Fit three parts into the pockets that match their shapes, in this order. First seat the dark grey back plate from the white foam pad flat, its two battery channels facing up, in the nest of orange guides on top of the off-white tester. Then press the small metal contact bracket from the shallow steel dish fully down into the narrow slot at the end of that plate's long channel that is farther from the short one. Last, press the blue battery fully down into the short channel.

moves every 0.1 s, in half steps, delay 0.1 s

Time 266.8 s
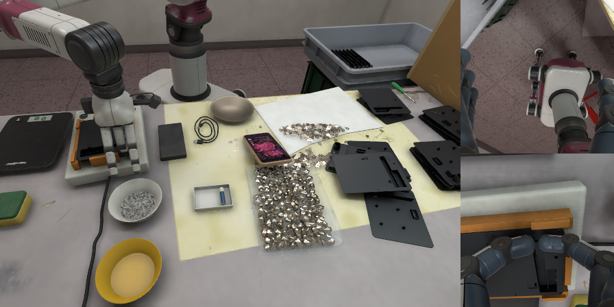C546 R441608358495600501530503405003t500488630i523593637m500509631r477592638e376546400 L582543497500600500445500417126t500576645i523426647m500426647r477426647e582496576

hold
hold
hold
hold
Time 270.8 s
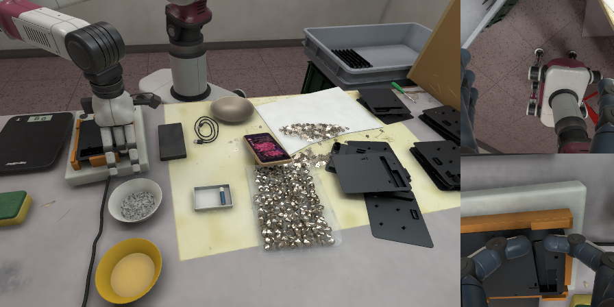C546 R441608358495600501530503405013t500484629i523596634m500514631r477596635e376546400 L582543497500600500445500417126t500576645i523426647m500426647r477426647e582496576

hold
hold
hold
hold
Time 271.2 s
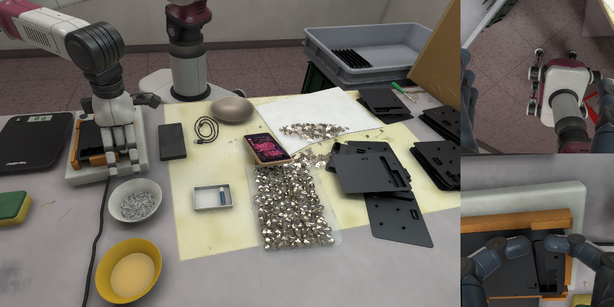C546 R441608358495600501530503405013t500484629i523596634m500514631r477596635e376546400 L582543497500600500445500417126t500576645i523426647m500426647r477426647e582496576

hold
hold
hold
hold
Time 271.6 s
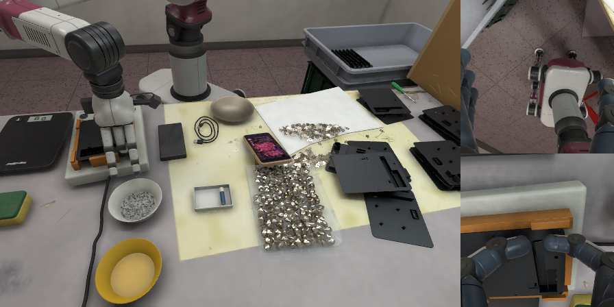C546 R441608358495600501530503405013t500484629i523596634m500514631r477596635e376546400 L582543497500600500445500417126t500576645i523426647m500426647r477426647e582496576

hold
hold
hold
hold
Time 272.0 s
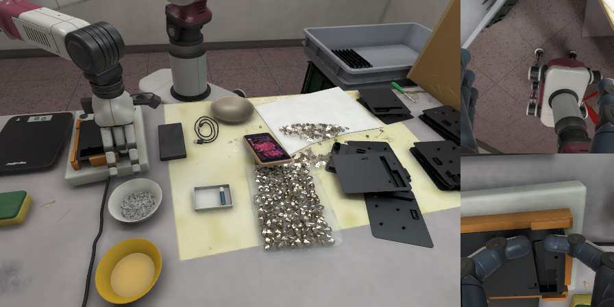C546 R441608358495600501530503405013t500484629i523596634m500514631r477596635e376546400 L582543497500600500445500417126t500576645i523426647m500426647r477426647e582496576

hold
hold
hold
hold
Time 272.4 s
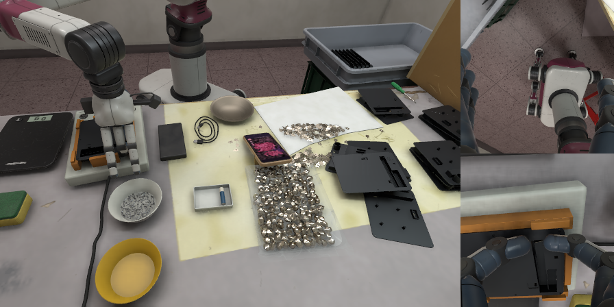C546 R441608358495600501530503405013t500484629i523596634m500514631r477596635e376546400 L582543497500600500445500417126t500576645i523426647m500426647r477426647e582496576

R500502500502500498500
R500504500502500494500
hold
hold
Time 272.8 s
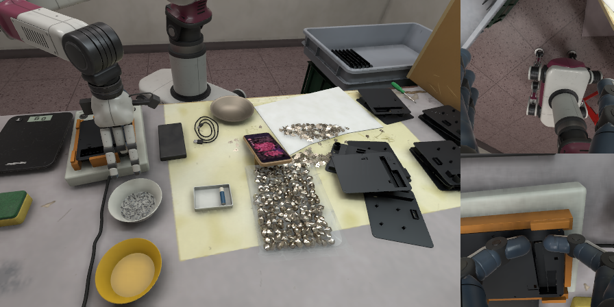C546 R441608358498600502530503405012t500484629i523596634m500514631r477596635e376546401 L582542497500600500445500417126t500576645i523426647m500426647r477426647e582496576

R500502500
hold
Rm500501501
hold
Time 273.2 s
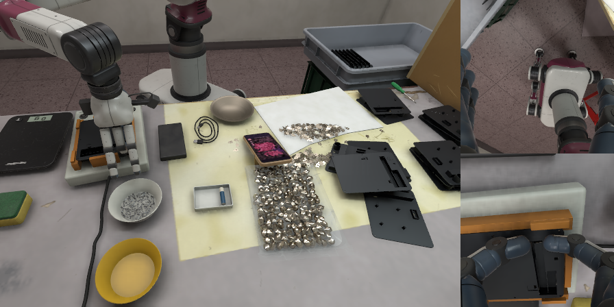C546 R441608358498600502530503405012t500484629i523596634m500514630r477596635e376546401 L582543497500600500445500417126t500576645i523426647m500426647r477426647e582496576

Rm500502501
hold
hold
hold
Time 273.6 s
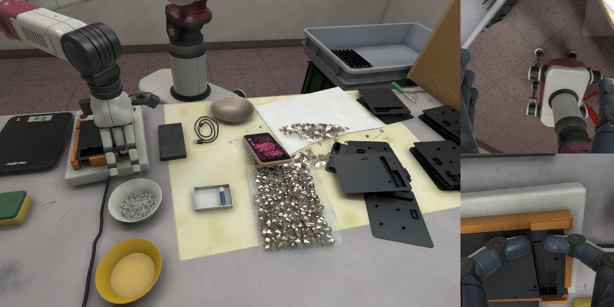C546 R441608358498600502530503405013t500484629i523596634m500514630r477596635e376546401 L582543497500600500445500417126t500576645i523426647m500426647r477426647e582496576

hold
hold
Rm500502502
hold
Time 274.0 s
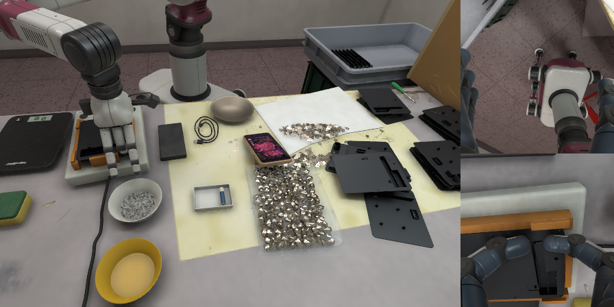C546 R441608358498600502530503405013t500484629i523596634m500514630r477596635e376546401 L582543497500600500445500417126t500576645i523426647m500426647r477426647e582496576

hold
hold
hold
Rm500503502
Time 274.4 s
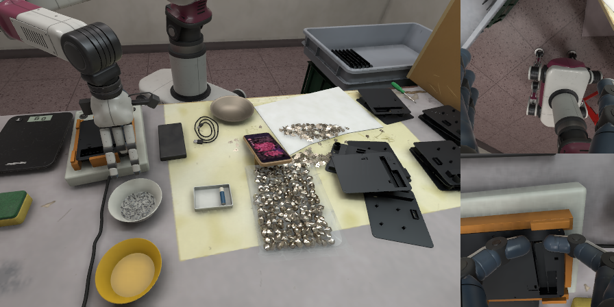C546 R441608358498600502530503405013t500484629i523596634m500514631r477596635e376546401 L582543497500600500445500417126t500576645i523426647m500426647r477426647e582496576

hold
hold
hold
hold
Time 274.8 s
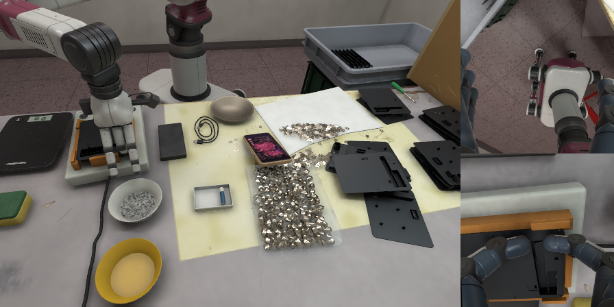C546 R441608358498600502530503405013t500484629i523596634m500514631r477596635e376546401 L582543497500600500445500417126t500576645i523426647m500426647r477426647e582496576

hold
hold
hold
hold
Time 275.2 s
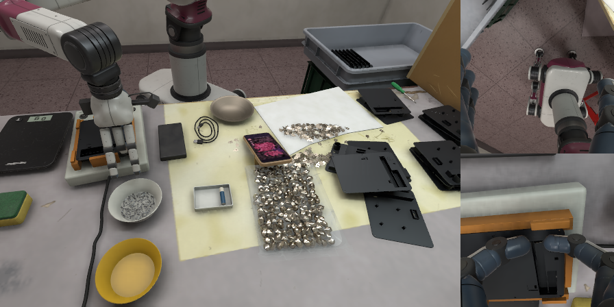C546 R441608358498600502530503405013t500484629i523596634m500514631r477596635e376546401 L582543497500600500445500417126t500576645i523426647m500426647r477426647e582496576

hold
hold
Rm500503503
hold
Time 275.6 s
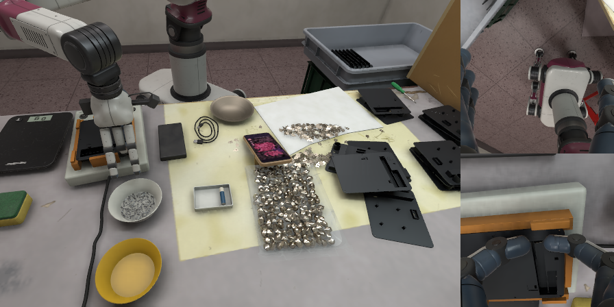C546 R441608358498600502530503405013t500484629i523596634m500514631r477596635e376546401 L582543497500600500445500417126t500576645i523426647m500426647r477426647e582496576

hold
hold
Rm500504502
hold
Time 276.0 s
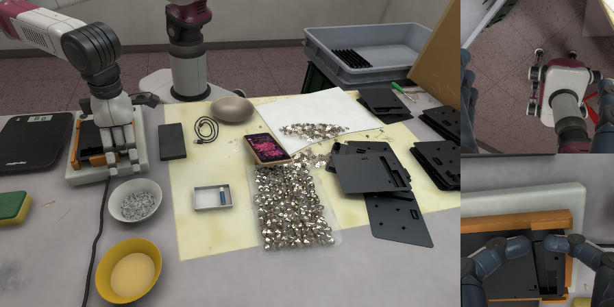C546 R441608358498600502530503405013t500484629i523596634m500514631r477596635e376546401 L582543497500600500445500417126t500576645i523426647m500426647r477426647e582496576

hold
hold
hold
hold
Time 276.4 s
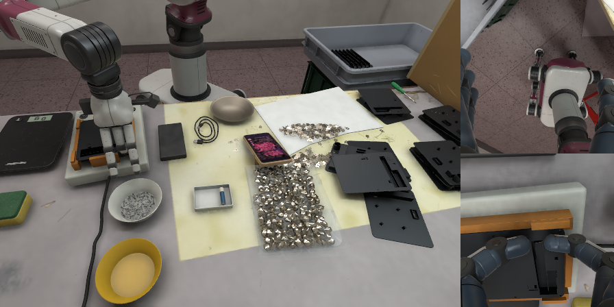C546 R441608358498600502530503405013t500484629i523596634m500514631r477596635e376546401 L582543497500600500445500417126t500576645i523426647m500426647r477426647e582496576

hold
hold
hold
hold
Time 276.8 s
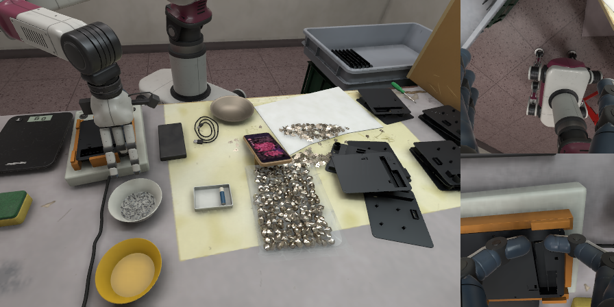C546 R441608358498600502530503405013t500484629i523596634m500514631r477596635e376546401 L582543497500600500445500417126t500576645i523426647m500426647r477426647e582496576

hold
hold
hold
hold
